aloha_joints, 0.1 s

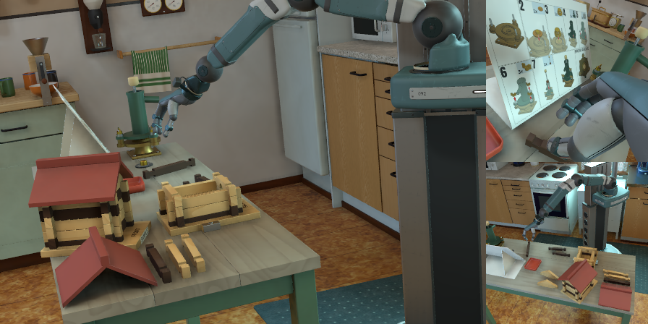R joints 96 66 61 4 34, 10 -787 137, 31 -31 -90, -53 -84 10, 26, tips 15 26 124, 24 67 125, 7 68 125. Torso joints 657. Base. Camera 1868 255 550, -89 -38 -24, -37 92 -11
[1.667, 1.154, 1.067, 0.070, 0.587, 0.28, 0.015, 0.026, 0.124, 0.024, 0.067, 0.125, 0.007, 0.068, 0.125, 0.657, 0.000, 0.000, 0.000]

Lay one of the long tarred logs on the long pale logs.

[1.668, 1.165, 1.051, 0.076, 0.584, 0.28, 0.015, 0.026, 0.124, 0.024, 0.067, 0.125, 0.007, 0.067, 0.125, 0.657, -0.035, 0.000, 0.001]
